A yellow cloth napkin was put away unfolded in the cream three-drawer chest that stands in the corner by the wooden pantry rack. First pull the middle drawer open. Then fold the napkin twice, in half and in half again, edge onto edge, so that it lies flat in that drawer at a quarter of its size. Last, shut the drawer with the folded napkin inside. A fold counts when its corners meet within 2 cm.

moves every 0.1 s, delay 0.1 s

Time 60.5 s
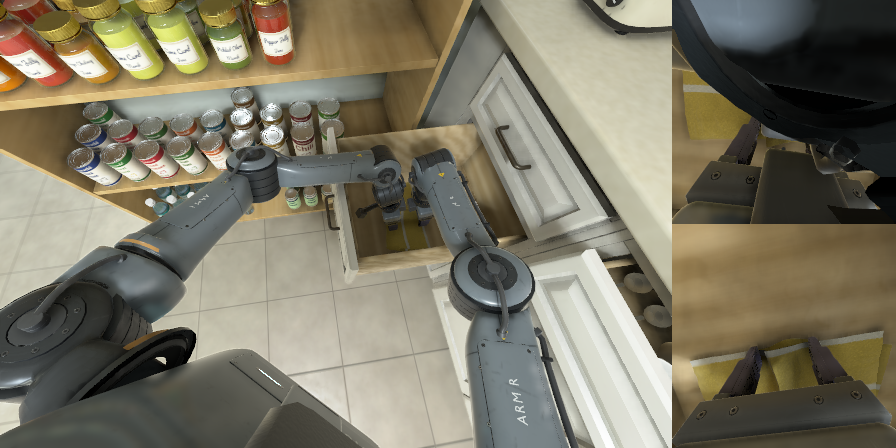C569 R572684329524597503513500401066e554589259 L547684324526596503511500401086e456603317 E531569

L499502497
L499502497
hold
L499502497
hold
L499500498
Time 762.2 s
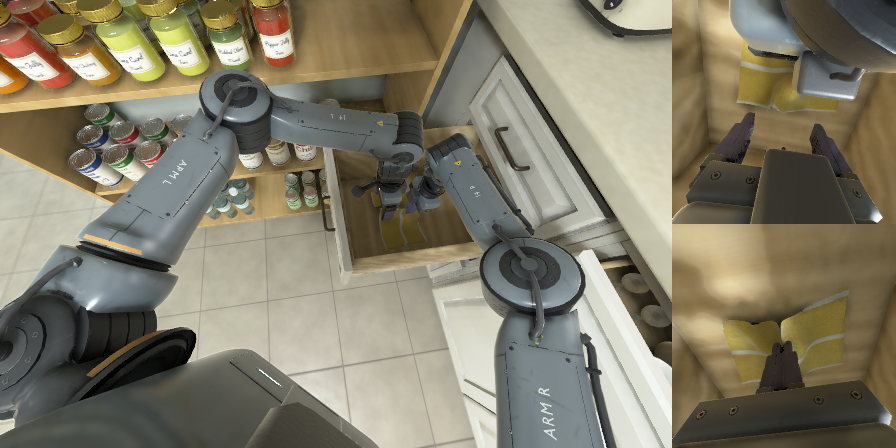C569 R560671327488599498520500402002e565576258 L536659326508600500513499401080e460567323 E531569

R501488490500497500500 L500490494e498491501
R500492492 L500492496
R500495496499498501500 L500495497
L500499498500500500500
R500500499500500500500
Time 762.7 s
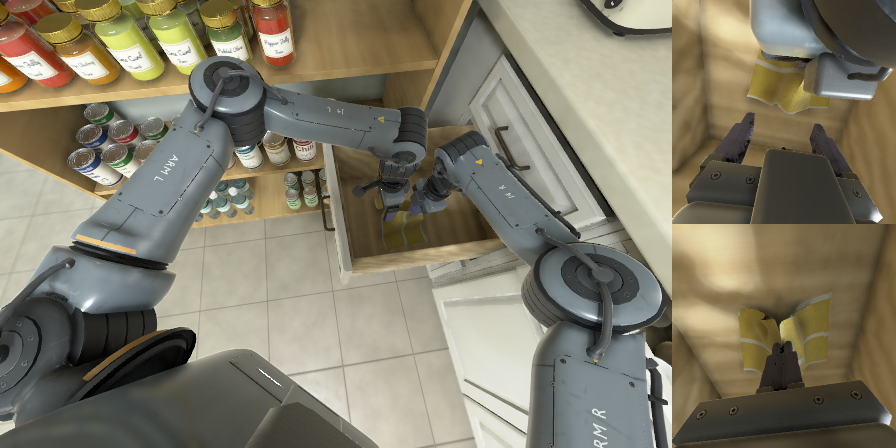C569 R560668324488599497524500403002e571573256 L536656324508600500513499401080e460565323 E531569

hold
hold
hold
R499502502 L499502501
R499504504500501500500 L499504502
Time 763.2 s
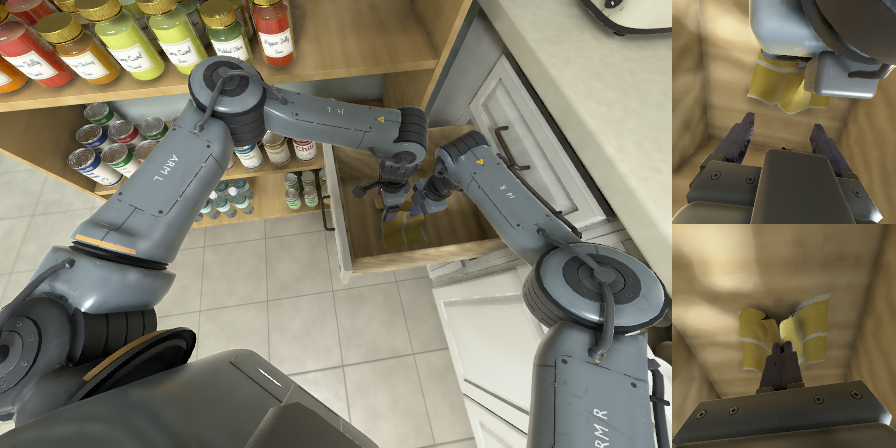C569 R560668323488599497523500403002e571573256 L536656324508600500513499401080e460565323 E531569

R499508507500502500500 L499506504
R499511509500503500500 L499508505500500501500
R498512509501503500500 L499510506
R498513509502502499500 L500510505500500501476
R499514507502501499500 L501511503500500501500
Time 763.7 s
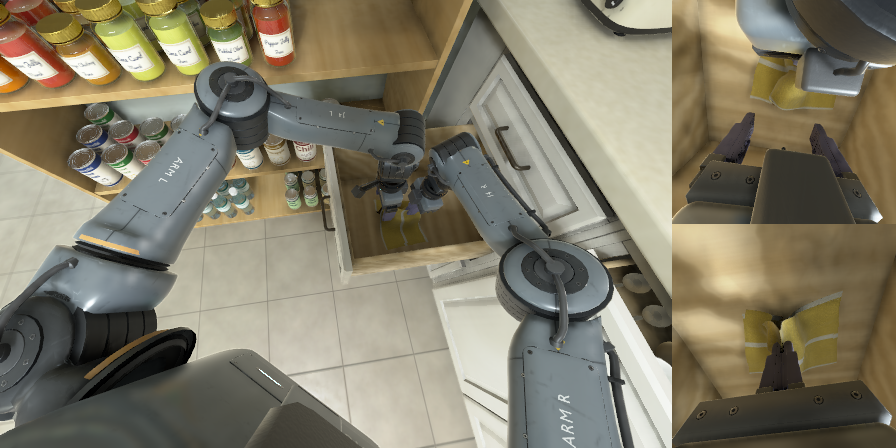C569 R559673328488599498519501402002e563579258 L535661327507600500513499401080e461568322 E531569

R499514504503501500500 L501512502500500501500
R500513502505501500500 L501512500500500501500
R499513501505501500500 L502511500500500501500
R499512501504500500500 L501511500500500501500
R498511502504500500500 L500511500500500501500
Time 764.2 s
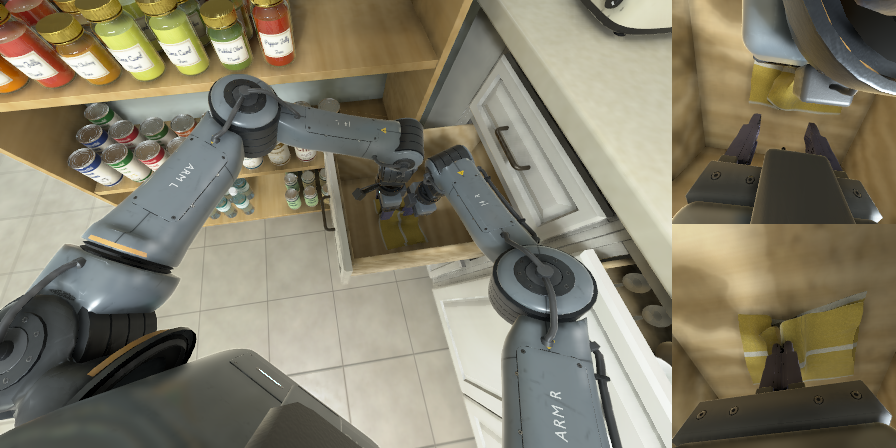C569 R559681329488599506518508402002e566583257 L536668327505600500513499401056e464572321 E531569

R498509501 L500508500500500501500
R500508499502501500500 L501504500
L500502500
hold
hold
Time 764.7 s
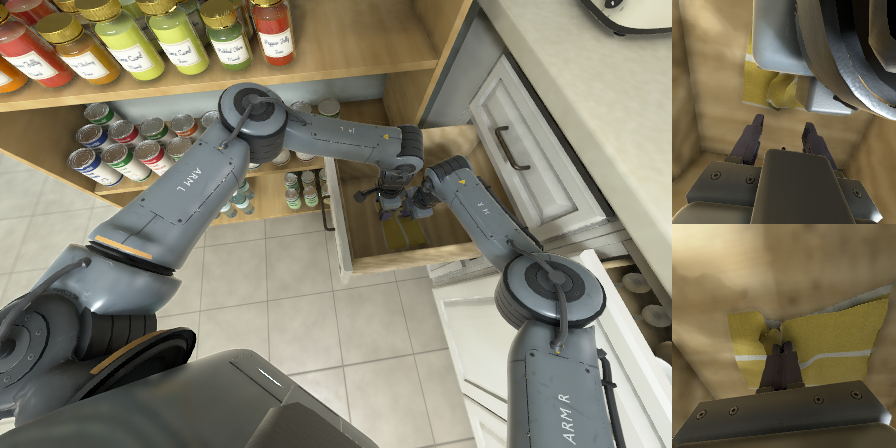C569 R558684330488599509517511402002e569584255 L536670327504600500513500401056e466573320 E531569

hold
L501500504500500501460
L501500509500500501460
L501500514499501501460
L501500517
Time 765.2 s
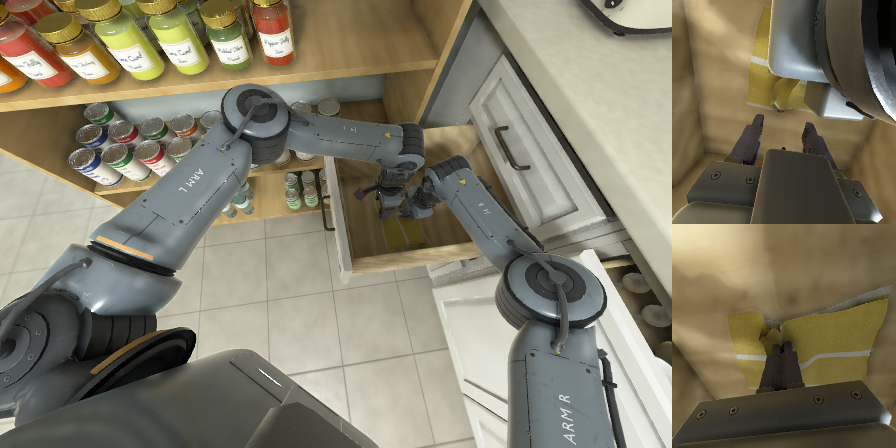C569 R558684330488599509517511402002e569584255 L536670332502600499512499401056e467573319 E531569

L501500519500501501500
L501500519
L502501518500500501500
L501504518500500502460
L501516514500500501463
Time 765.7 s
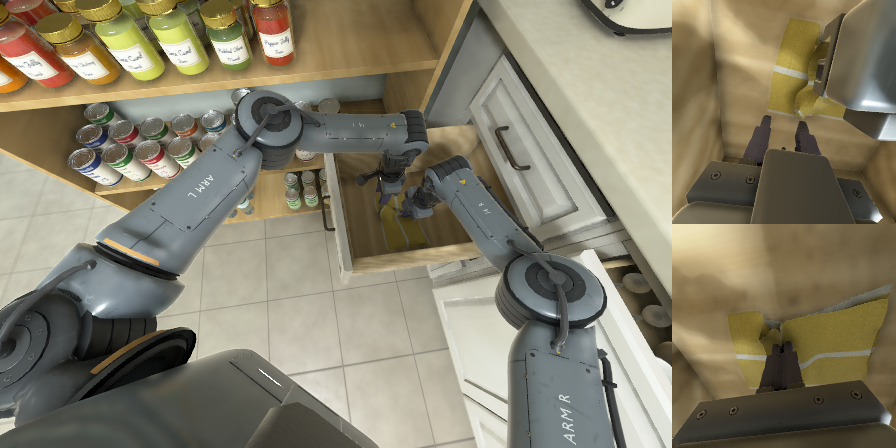C569 R558684330488599509517511402002e569584255 L537671341500600499511499401022e473574316 E531569

L502528509
L501530504
R500501500 L501526501
L500520500
L500513500
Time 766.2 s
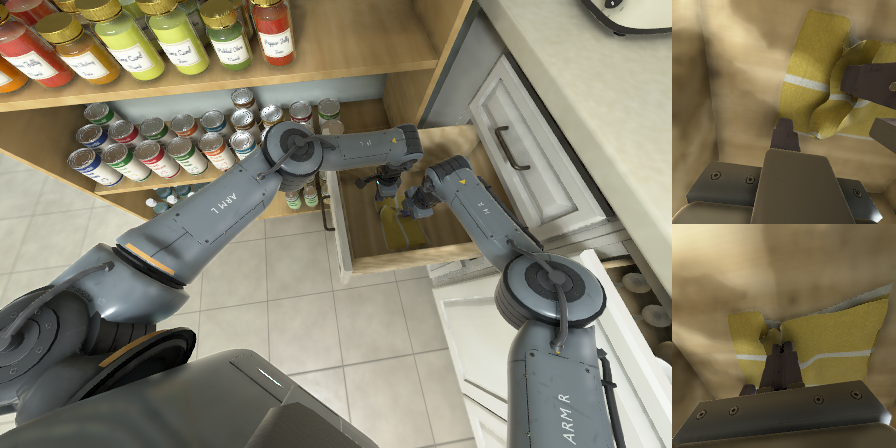C569 R558684330488599509517511402002e569584255 L537685344500600499511499401000e479584311 E531569

R500501499 L500507502501501500500
R500501497 L499505503
R501501495499500499500 L497505505501500501500
R501501493 L496505507
R500501492499500500500 L496505508502500501500
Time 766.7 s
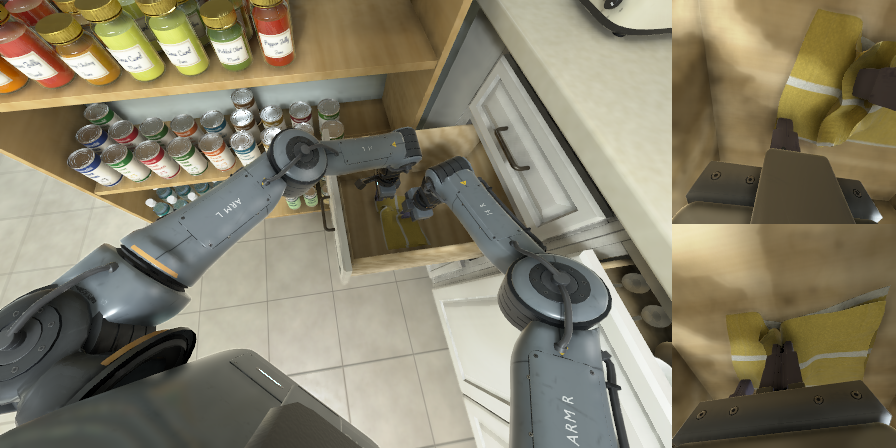C569 R559684328489599509518510402002e571584254 L537686346500600500511500401000e480585310 E531569

R500501492498500500500 L495505508
R500500493 L495505508502499501500
R500500493499500499500 L495505509502499501500
R501500494 L495505507502500501500
R500501495499500500500 L496505504
